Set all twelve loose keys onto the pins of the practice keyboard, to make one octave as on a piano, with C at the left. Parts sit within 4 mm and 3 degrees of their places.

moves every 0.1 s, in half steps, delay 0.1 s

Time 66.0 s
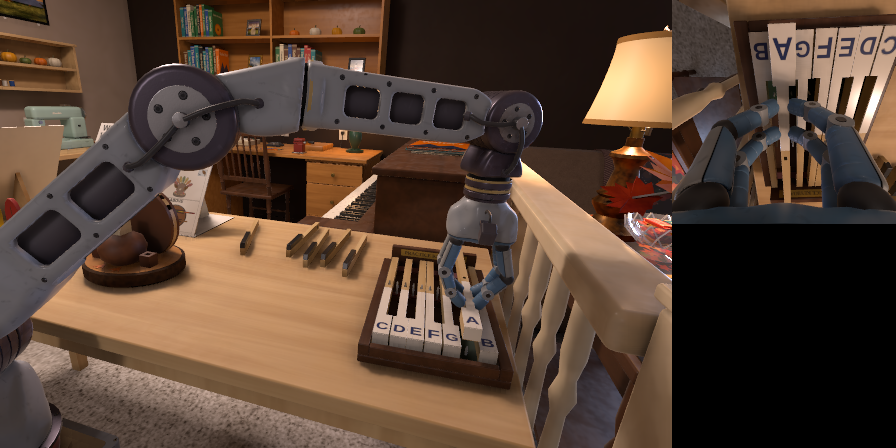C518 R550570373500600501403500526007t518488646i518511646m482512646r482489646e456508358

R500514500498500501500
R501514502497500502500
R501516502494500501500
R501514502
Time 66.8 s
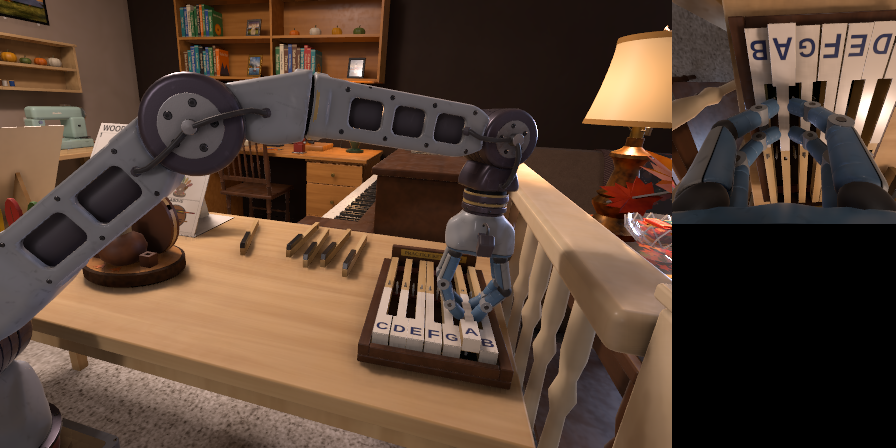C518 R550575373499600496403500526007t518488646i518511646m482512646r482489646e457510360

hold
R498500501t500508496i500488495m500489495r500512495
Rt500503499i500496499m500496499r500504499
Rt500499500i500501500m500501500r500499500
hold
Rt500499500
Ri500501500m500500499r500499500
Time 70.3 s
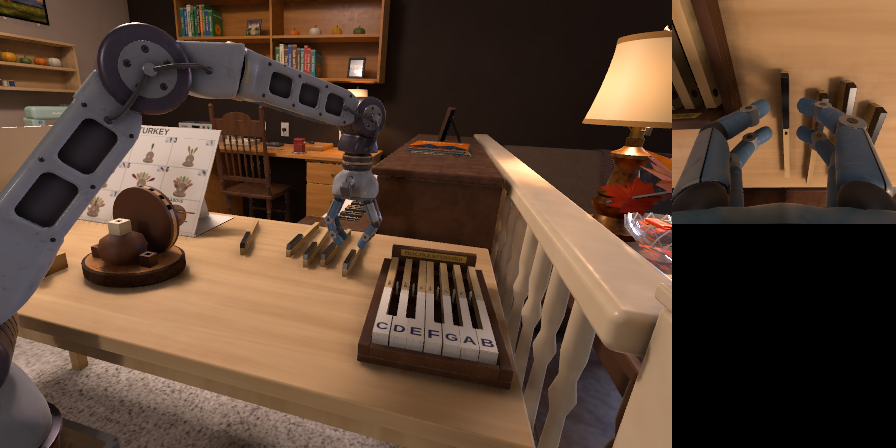C518 R508572436500600499404500527030t518477647i518523647m482523646r482477647e431495383

hold
hold
R500514500t500502500i500497500m500499500r500502500
R498528501t500505500i500494500m500496500r500505500
R498536501
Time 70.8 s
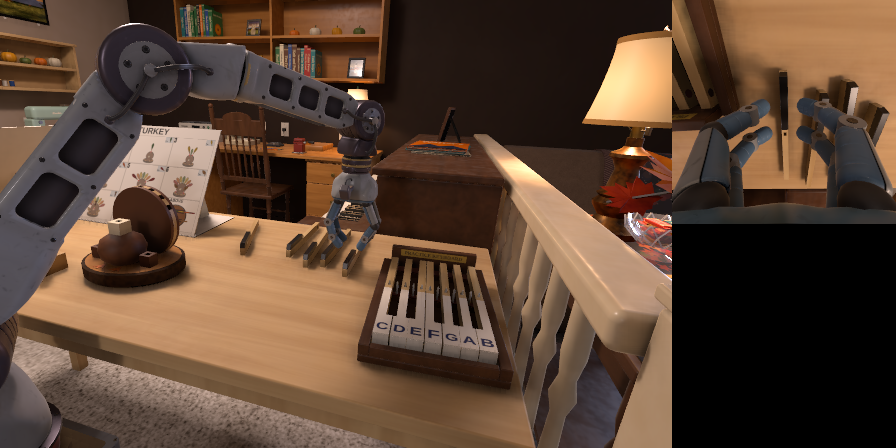C518 R508573436500600500404500527029t518478647i518522647m482523646r482478647e431495383

R500530500t500505500i500494500m500496500r500505500
R500522500t500505500i500494500m500496500r500505500
R500516500502500499500t500505500i500494499m500496500r500505500
Rt500505500i500494499m500496500r500505500
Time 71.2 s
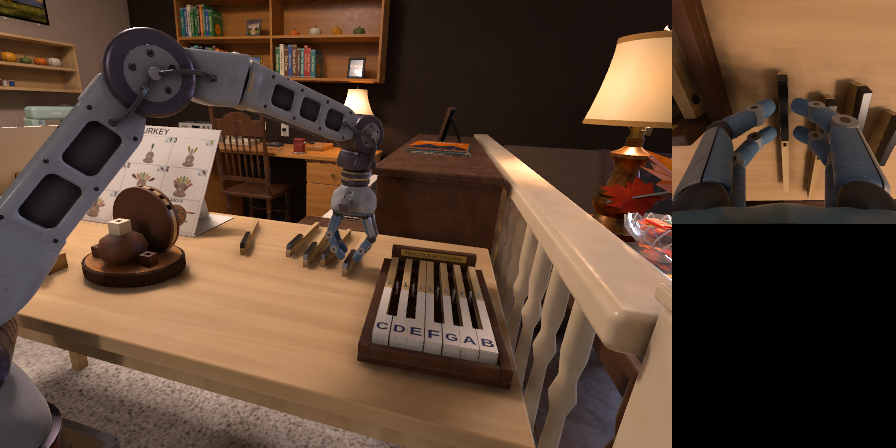C518 R508580436500600500404500527015t518484647i518515647m482518646r482484647e432496384

Rt500505500i500494500m500496500r500505500
Rt501500500i500499500m500496500r500505500
Rt500499500i500500499m500496501r500501500
Ri500500499m500495500
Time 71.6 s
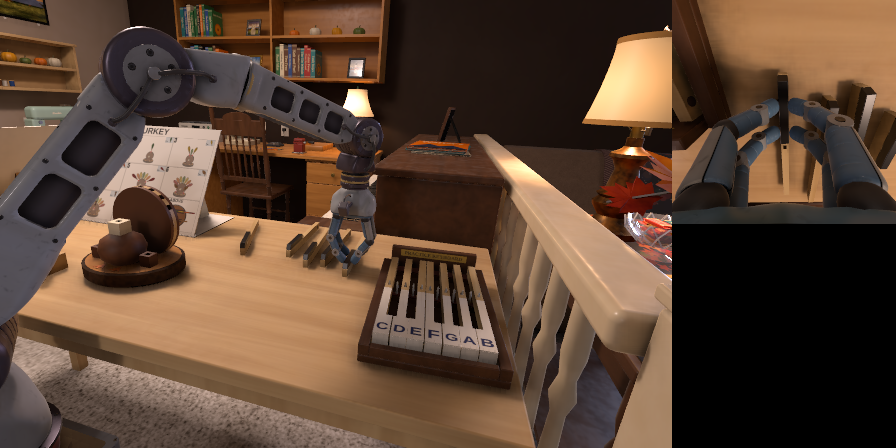C518 R508581436500600500404500527008t518488647i518512648m482513646r482488647e432496384

Rt500506498i500491497m500495498r500507497
Rt500511496i500485494m500489494r500514494
Rt500514494i500481492m500484492r500519491
R500498500r500518492
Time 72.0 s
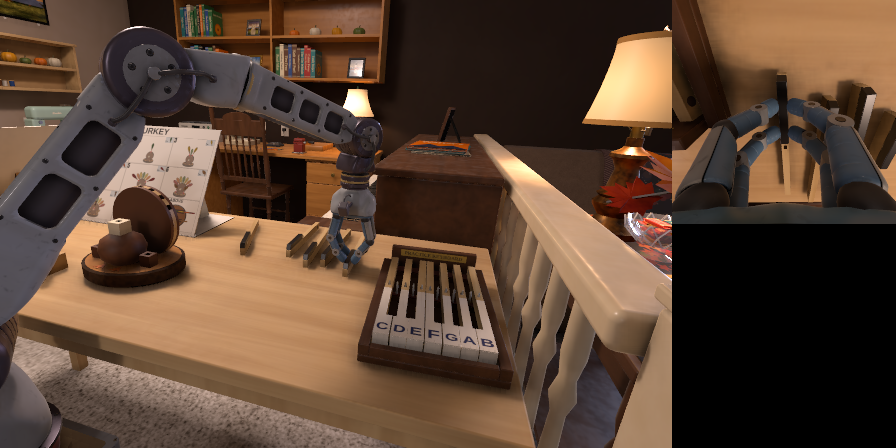C518 R508581436500600500404500527007t519488647i518511646m482512647r482489647e432496384

R500482500
R500464500t500512495
R502436496
R503420489
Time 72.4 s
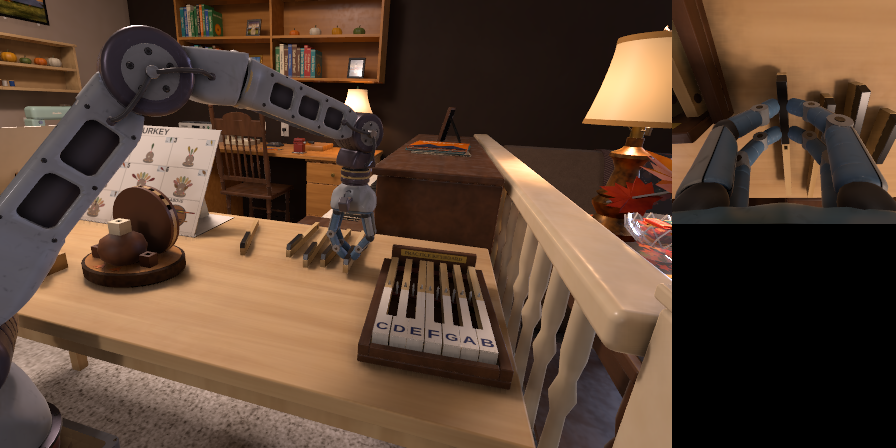C518 R508577436500600500404500527006t518489647i518510646m482511646r482490646e431495383

R509414466
R517426440
R525452416500498500500
R528478405
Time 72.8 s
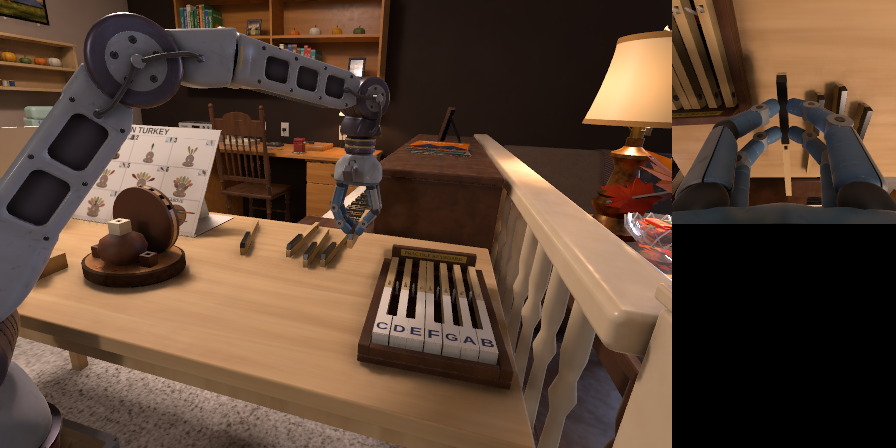C518 R510561429500600500404500527006t518489647i518510646m482511646r482490646e430493379

R531494398
R530498397500498500500
R530502397
R530502397
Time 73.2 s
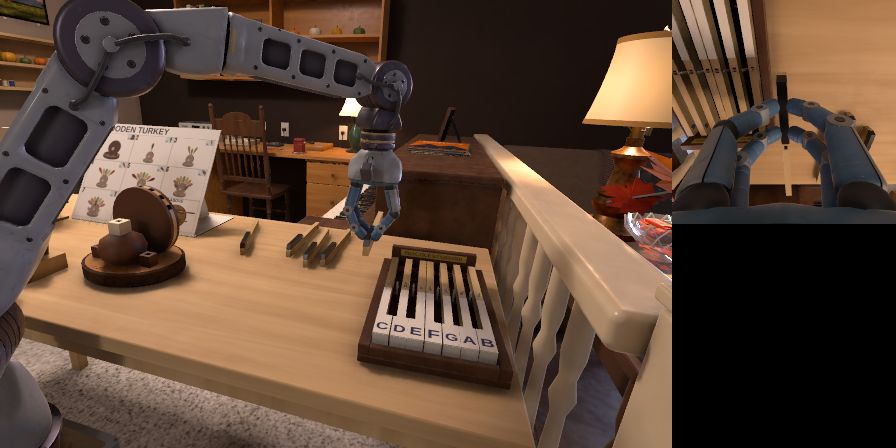C518 R516558409500600501403500526006t518489647i518510646m482511646r482490646e430490370

R530506401
R528512409
R520522433
R511528458
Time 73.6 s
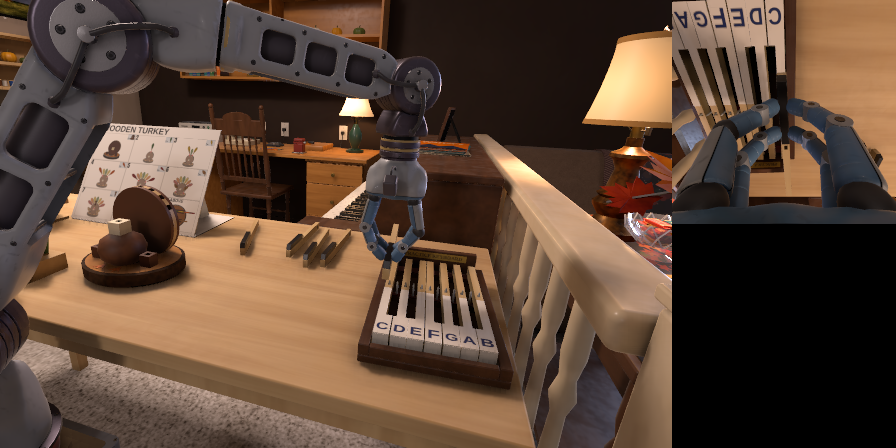C518 R522559389500600501403500525006t518489647i518510646m482511646r482490646e431489362

R504520481
hold
hold
hold
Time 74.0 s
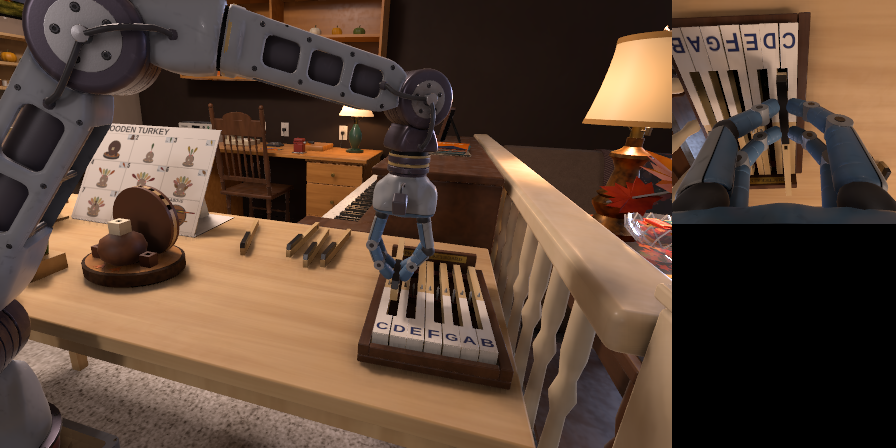C518 R524563383500600500403500525006t518489647i518510646m482511646r482490646e432489360

R501510502500502500500
R501520502499504498500
R501524502
R500518500500502500500
R500518500i500481491m500486493r500516493
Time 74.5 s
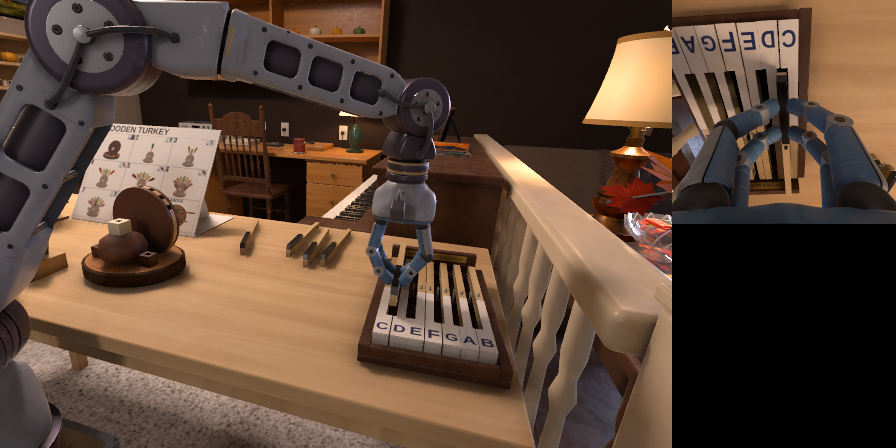C518 R524567383501600499404501527006t518489647i518510646m482511646r482490646e432490360

R500518500
R500522500
R500524500
R499520498
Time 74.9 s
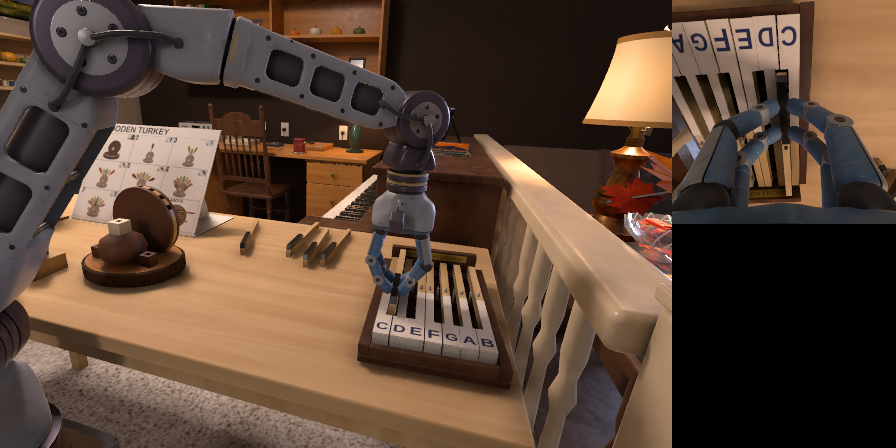C518 R524571383500600500404500528006t518489647i518510646m482512646r482490646e433490360

R502514499
hold
hold
hold
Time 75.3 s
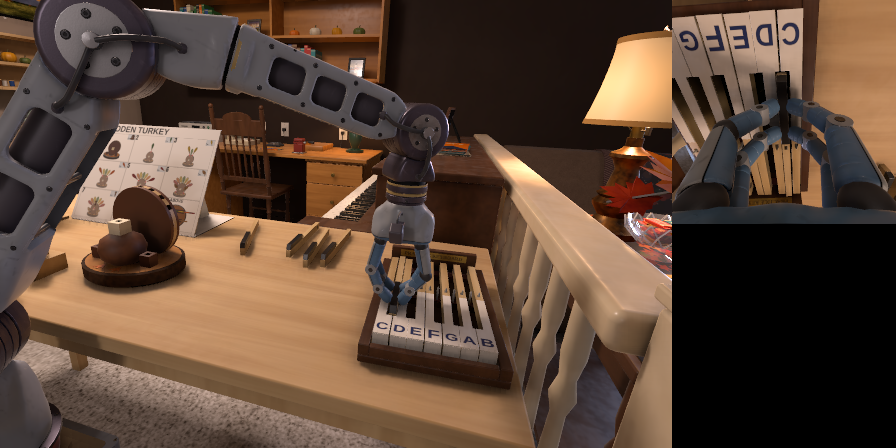C518 R524574383500600500404500528006t518489647i518510646m482512646r482490646e434491361

hold
Rt500506497i500490496m500493497r500508497
R500502500t500501500i500499500m500499500r500501500
Rt500499500i500501500m500501500r500499500
hold
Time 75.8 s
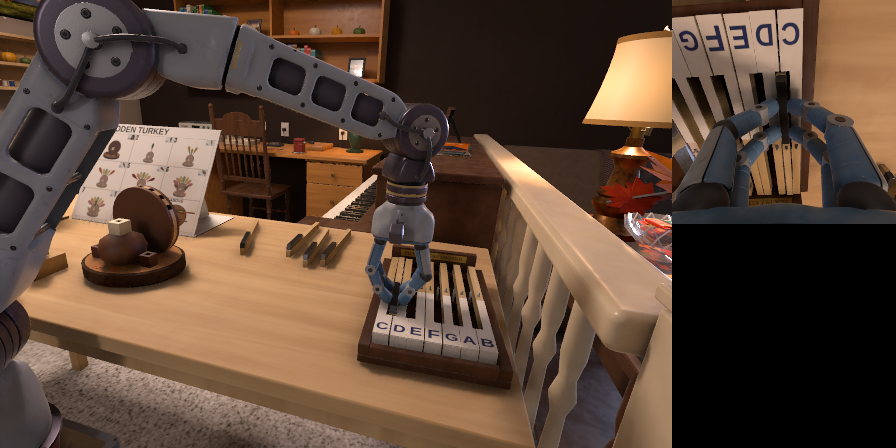C518 R524574383500600500404500528008t518487647i518511647m482513647r482489647e434491361

Rt500499499i500501499m500500499r500499499
Rm500501500r500499500
Rt500496500i500503500m500503500r500496500
Rt500497500r500497500
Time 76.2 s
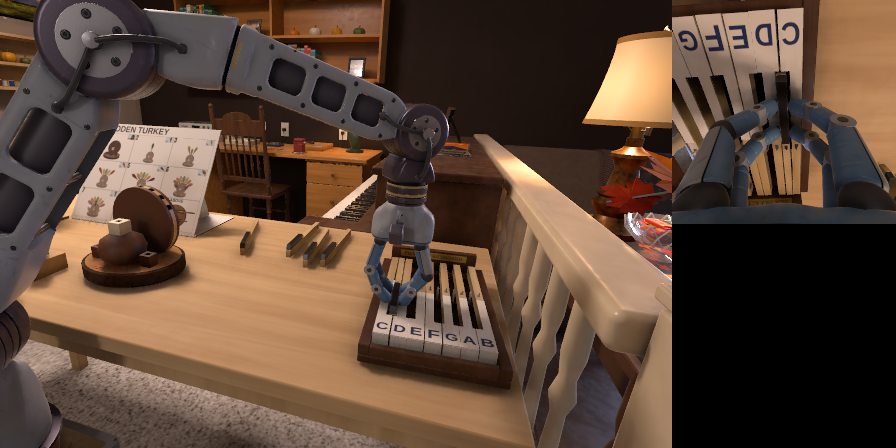C518 R524574383500600500404500528011t518486646i518513646m482514646r482487646e434491361

hold
Rm500499500
Ri500502500m500499500r500499500
hold
Rr500499500
Rm500501500
hold
R498488501t500496500i500504500m500504500r500496500
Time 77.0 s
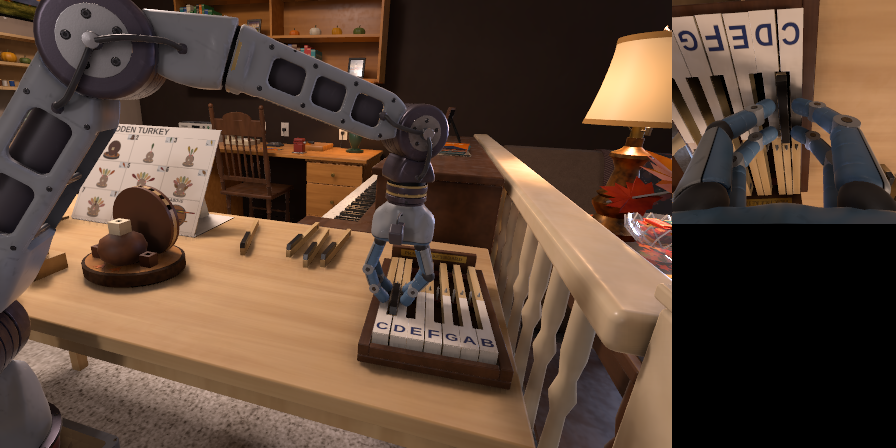C518 R524574383500600500404500528017t518483646i518517647m482516646r482484646e434491361

R496466505t500494500i500506500m500507500r500493500
R488454526
R476458560
R465474588i500502500
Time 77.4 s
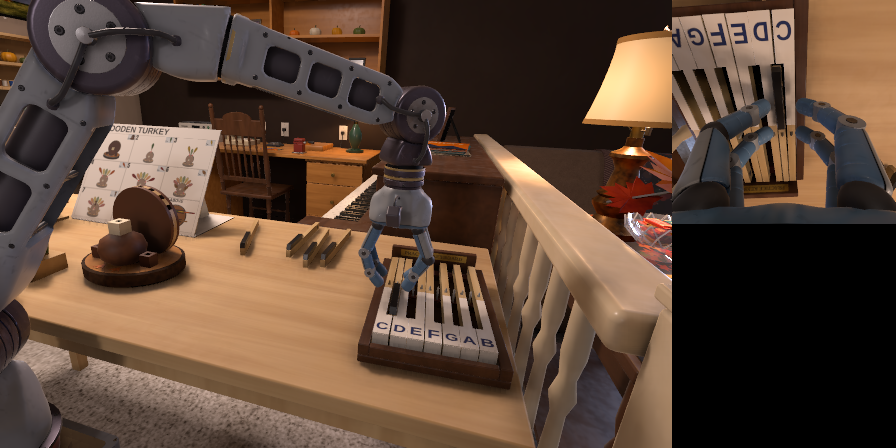C518 R523567386500600500404501528028t518478646i518522647m482522646r482478646e432490361

R460488598
R458496602
R458498602500502500500
R458500602
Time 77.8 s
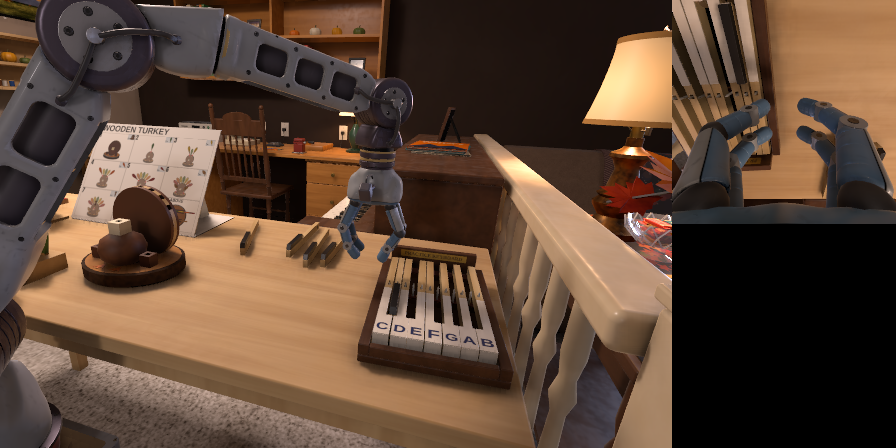C518 R514565407501600499404501528030t518477646i518523647m482523646r482477646e428489368

R458500602501502502500
R458500602
R458502602
R458510599
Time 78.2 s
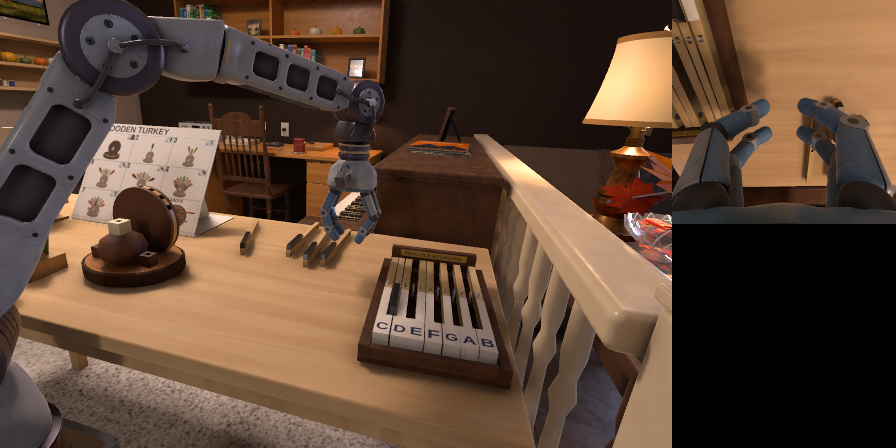C518 R505565428500600499404500529030t518477646i518523647m482523646r482477646e426490376

R460518595
R469530576500502500500
R480536548
R492532521
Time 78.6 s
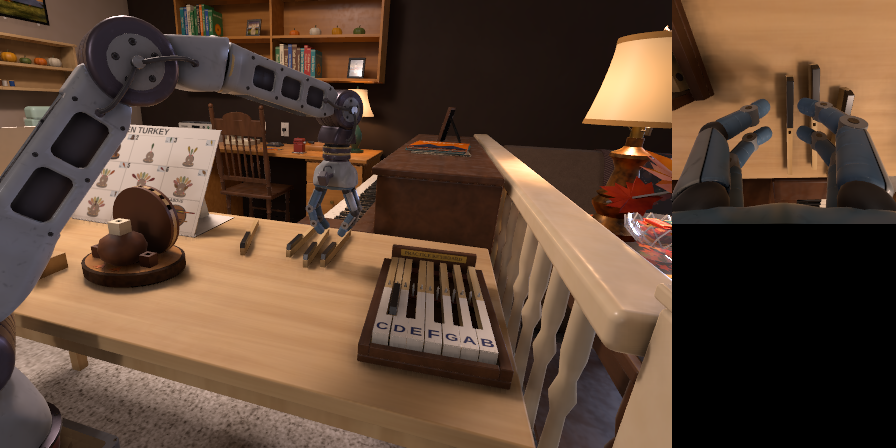C518 R498569445500600499404501530030t518477646i518523647m482523646r482477646e425493385

R497518507503500501500
hold
hold
hold
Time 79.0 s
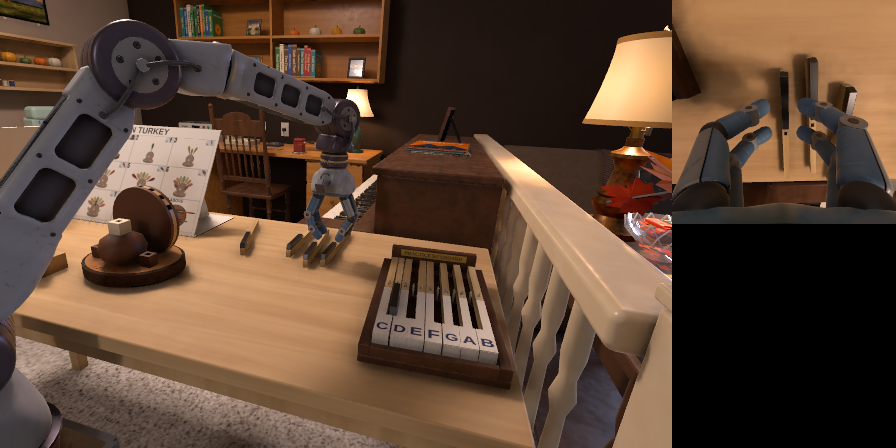C518 R497573447500600500405500530030t518477646i518523647m482523646r482477646e426494387

R498514501t500503500i500497500m500497500r500503500
R498528501t500504500i500495500m500496500r500505500
R498534501t500504500i500495500m500496500
R500530500t500504500i500495500m500496500r500505500
R498524501t500504500i500495500m500496500r500505500
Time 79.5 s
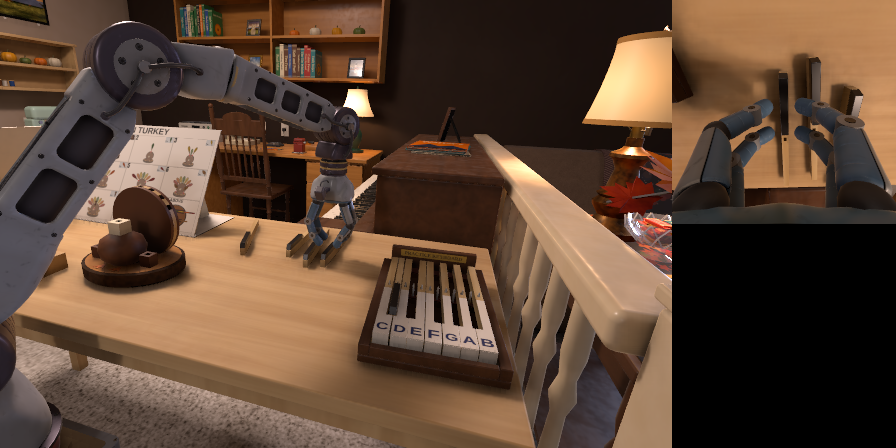C518 R497577447500600500405500530022t518481646i518519647m482520646r482481646e426494387

R500516500t500504500i500495500m500496500r500505500
R500506500t500504500i500495500m500495500r500505500
Rt500504500i500495500m500495500r500505500
Rt500504500i500495500m500495500r500505500
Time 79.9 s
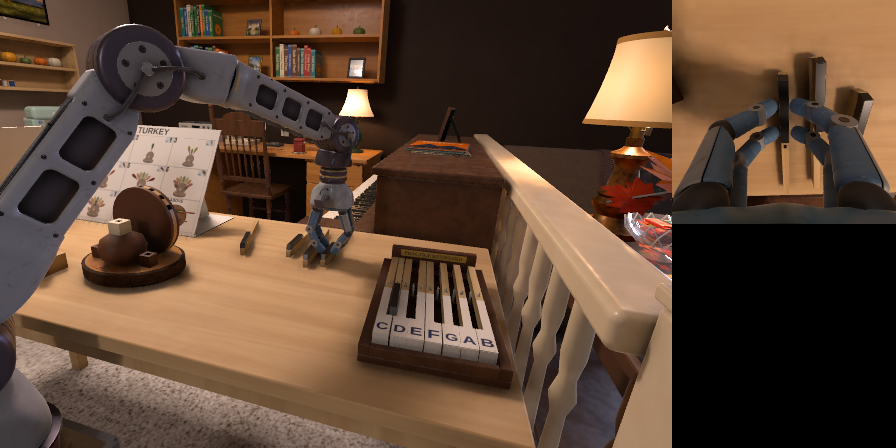C518 R497581447500600500404500530012t518486646i518514647m482515646r482486647e427495388

Rt500502500i500499500m500495500r500501500
Rt500502499i500495498m500496498r500505498
R500502500t500507497i500489495m500490496r500511495
Rt500511495i500483492m500485493r500517492
Rt500511495i500483492m500485493r500517492
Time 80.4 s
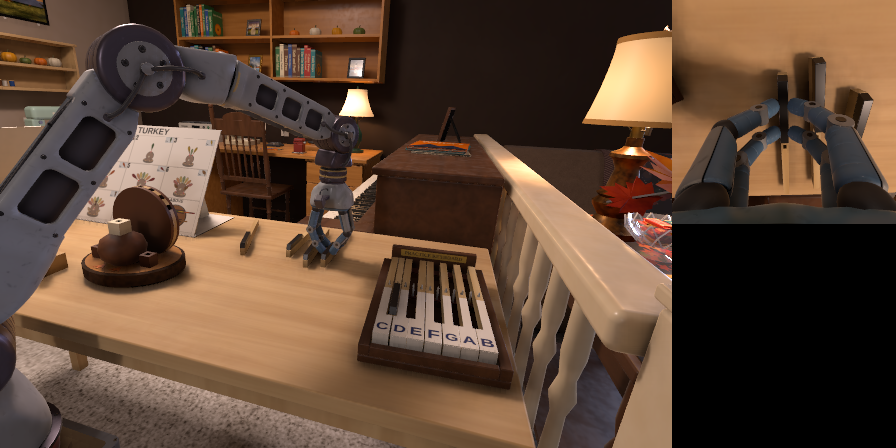C518 R497581447500600500404500530007t518488646i518511647m482512646r482488647e426495388

R500496500m500485493
R500482500
R500460500
R502432496
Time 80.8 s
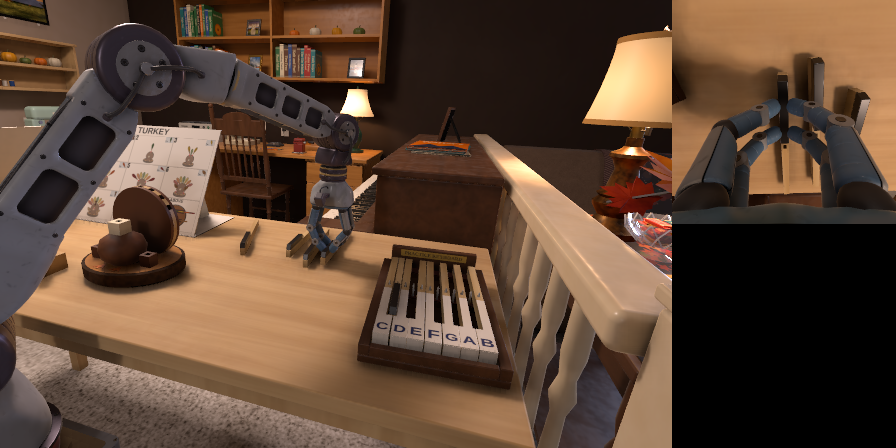C518 R497578447500600500404500530006t518489646i518511646m482511646r482489646e426494387

R509414488
R523414465
R538430441500498500500
R550456422
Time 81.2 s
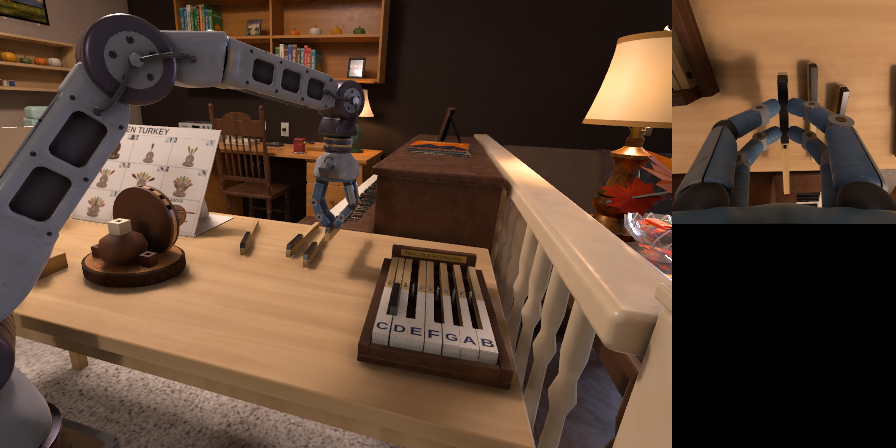C518 R500562442500600500404500530006t518489646i518511646m482511646r482489646e425492385

R556482413500498500500
R559496406500498500500
R561500405500498500500
R561500405500498500500
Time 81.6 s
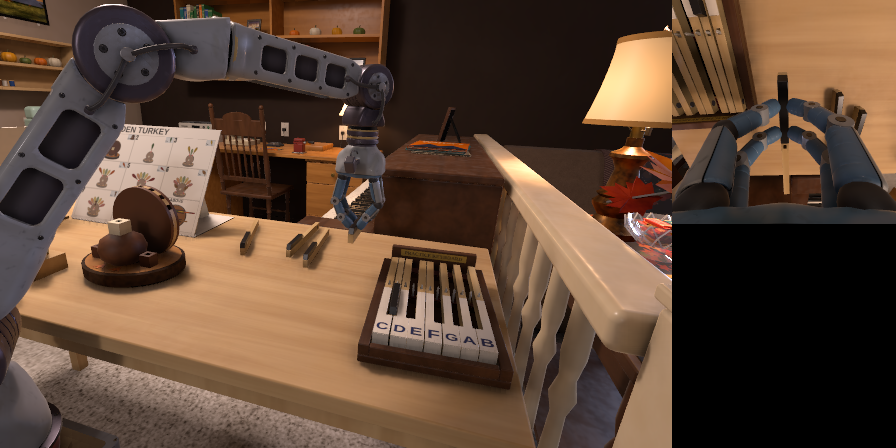C518 R511558424500600500404500528006t518489646i518511646m482511646r482489646e429492377

R559500406
R559498406499498498500
R559502406499496498500
R561502405
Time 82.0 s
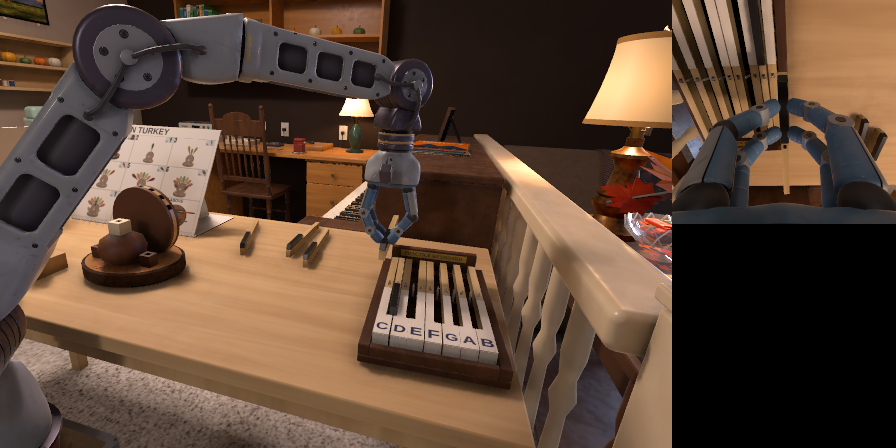C518 R524558405500600500404500527006t518489646i518511646m482511646r482489646e435493370

R561502408500498500500
R560506411
R554512417
R541522437
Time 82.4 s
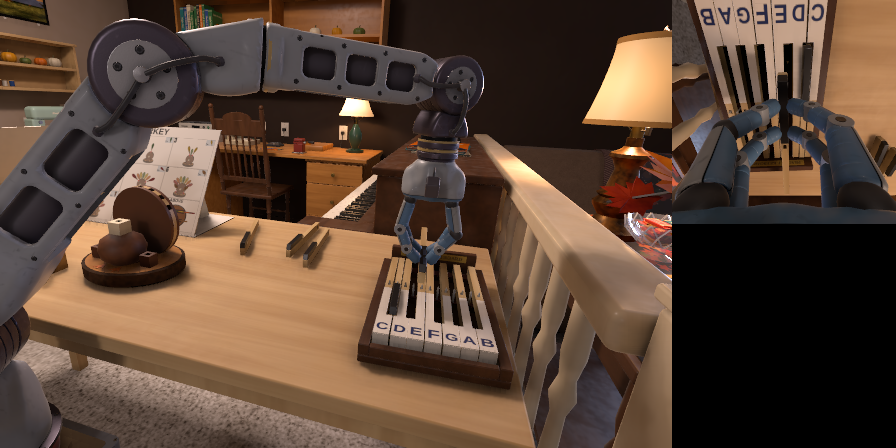C518 R536559386500600500403500525006t518489646i518511646m482511646r482489646e443498364

R523528462
R511520484
hold
hold
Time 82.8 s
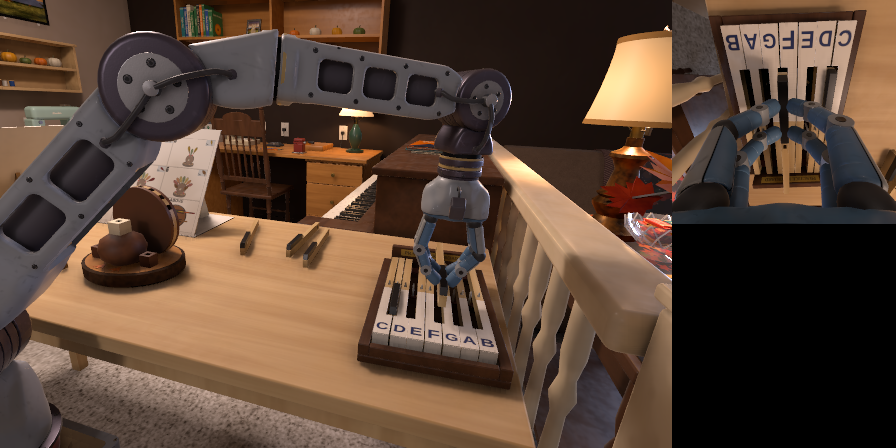C518 R541563379500600500403500525006t518489646i518511646m482511646r482489646e448501360

hold
R498510501
R497520499502500499500
R497524499
R500518500
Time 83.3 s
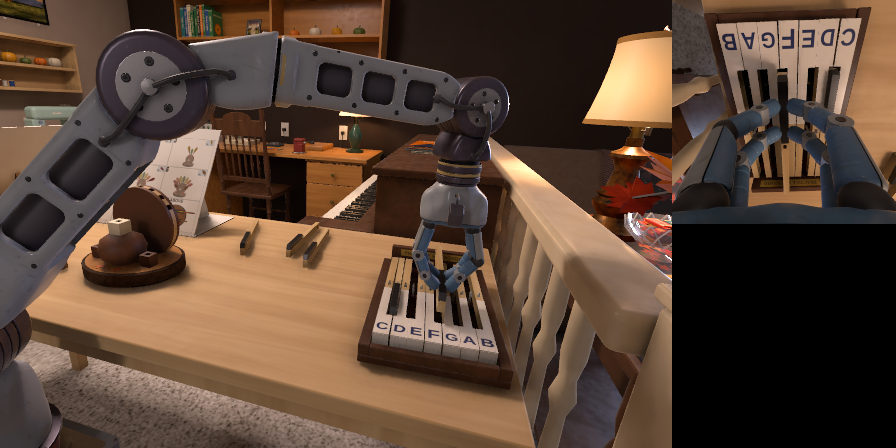C518 R541566378500600501403500525006t518489646i518511646m482511646r482489646e448501360

R500518500
R500518500
R500522500
R500524500
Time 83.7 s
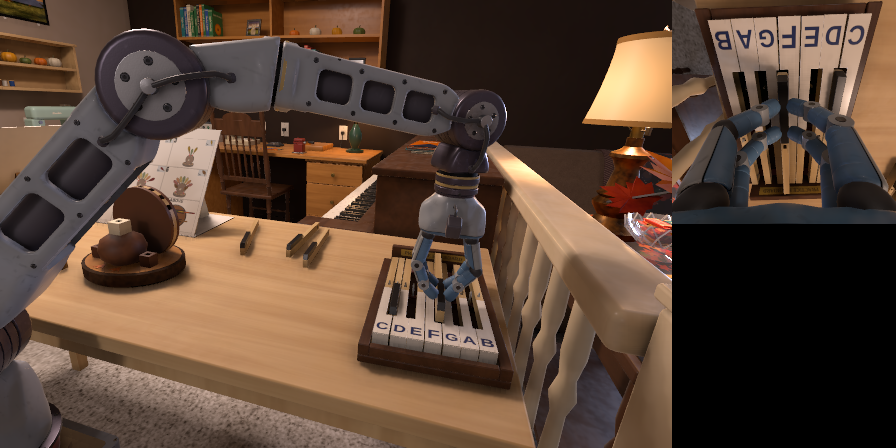C518 R541570379500600501403500525006t518489646i518511646m482511646r482489646e448501360

R500522500
R500516500
hold
R500502500
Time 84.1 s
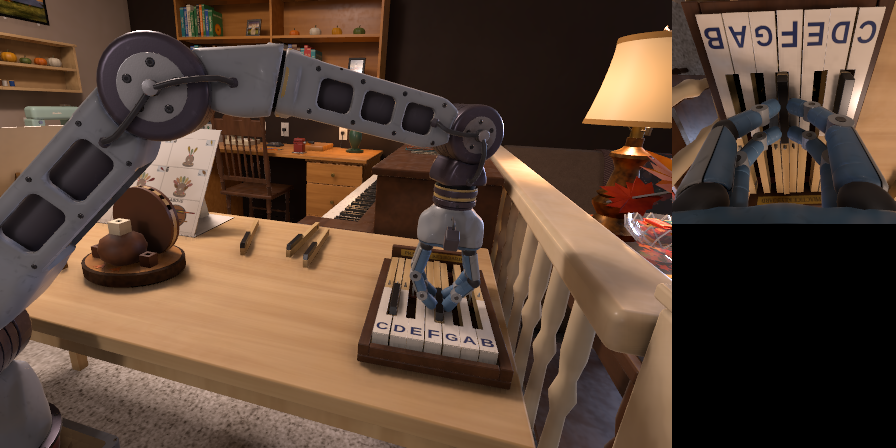C518 R541574379500600501403500525006t518489646i518511646m482511646r482489646e448501360

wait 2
R500500500t500505498i500492497m500492497r500508497
R500502500t500501500i500499500m500499500r500501500
Rt500499500i500501500m500501500r500499500
hold
Rt500499499i500501499m500501499r500499499
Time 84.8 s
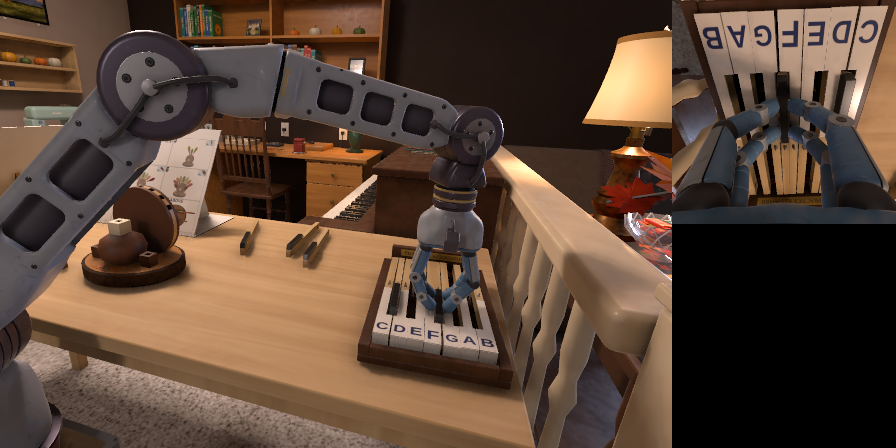C518 R541574379500600501403500525009t518488647i518512647m482513647r482488647e448501360

Rt500499500
Rt500497500i500503500m500503500r500497500
Rt500497500m500502500
Rr500498500
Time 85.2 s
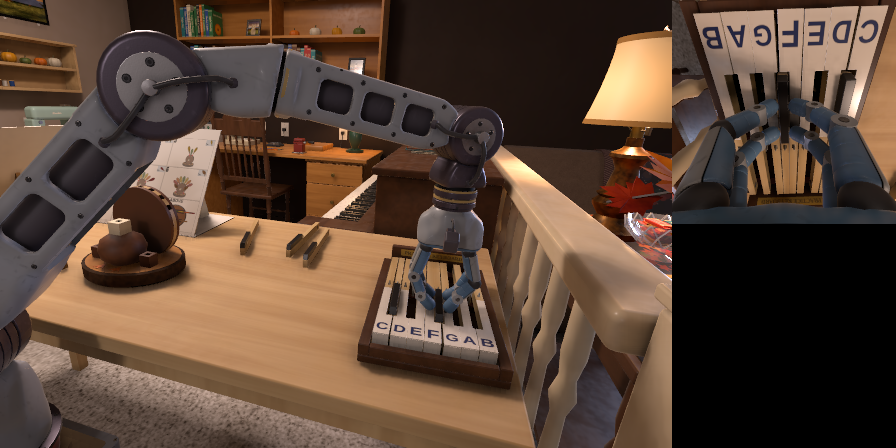C518 R541574379500600501403500525011t518486646i518514646m482514646r482486646e448501360

Ri500501500
hold
hold
R498476504t500496500i500505500m500504500r500496500
R490454514t500493500i500508500m500507500r500493500
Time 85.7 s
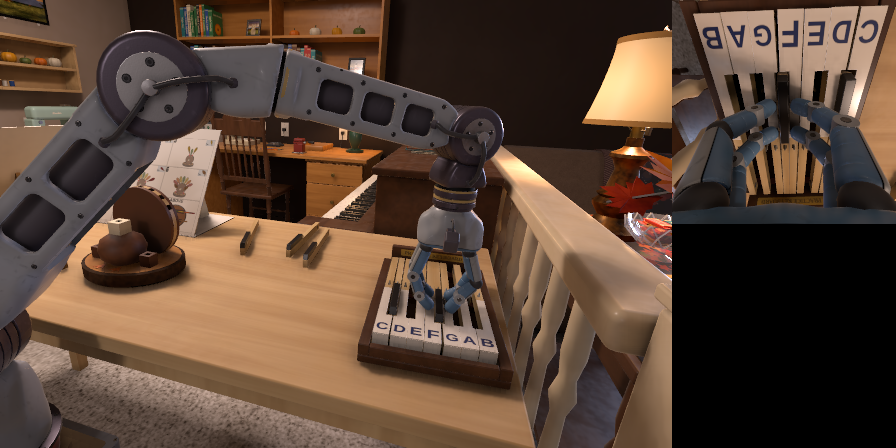C518 R541574379500600501403500525016t518484646i518515646m482515646r482484646e448501360

R467450542
R445466570
R431482586498498501500
R428494589m500501500
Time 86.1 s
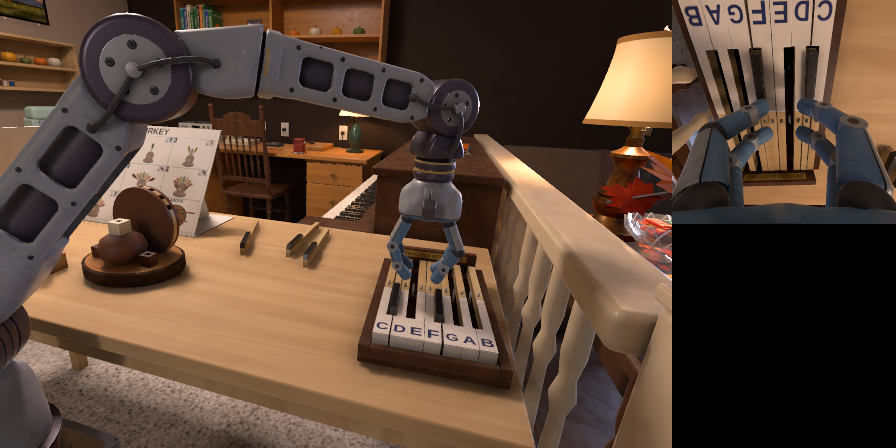C518 R533565389501600501403500525030t518477646i518523646m482522646r482478646e442497363

R428500592501498502500
R425500592501498502500
R425500592500496500500
R427498590
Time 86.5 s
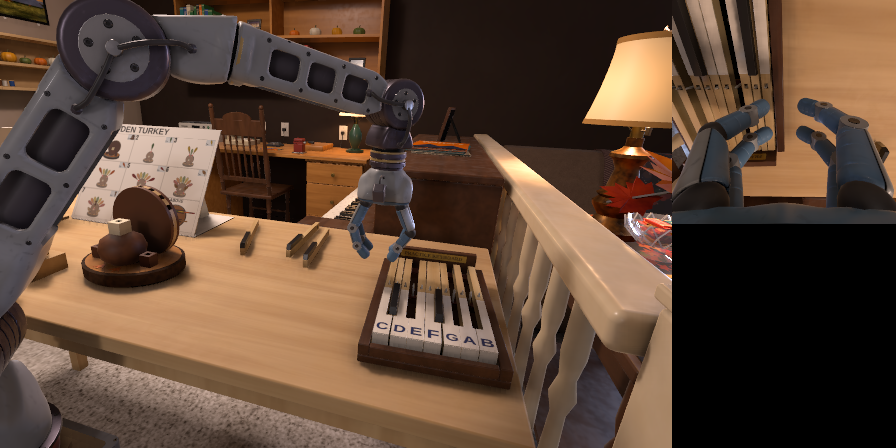C518 R517565407500600500403500523030t518477646i518523646m482522646r482478646e432491369

R427500590
R428500592501498502500
R428500592
R427502590500498500500
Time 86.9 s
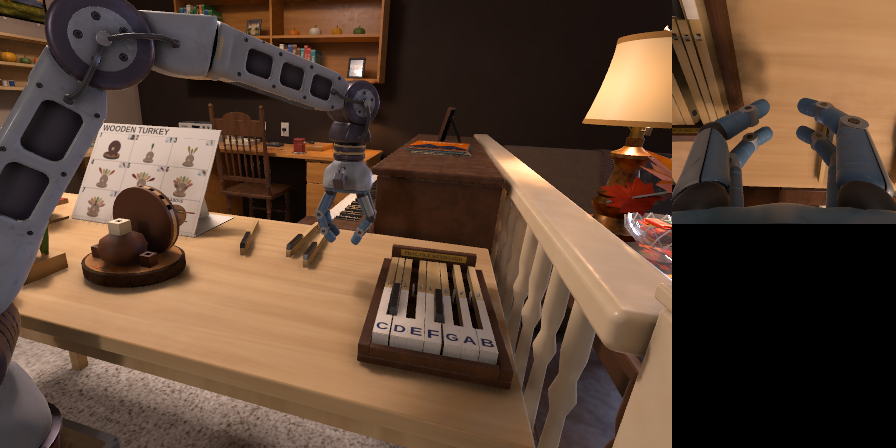C518 R502565427500600500402500521030t518477646i518523646m482523646r482478646e424488375

R429512587500498500500
R437522580
R455536556501498502500
R473538533
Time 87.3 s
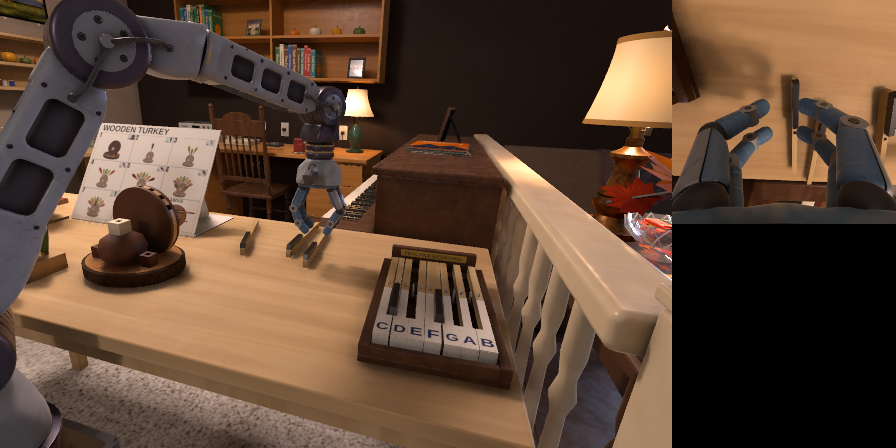C518 R488568444501600500402501520030t518477646i518523646m482523646r482478646e418488381

R491526512
R498510504
hold
hold
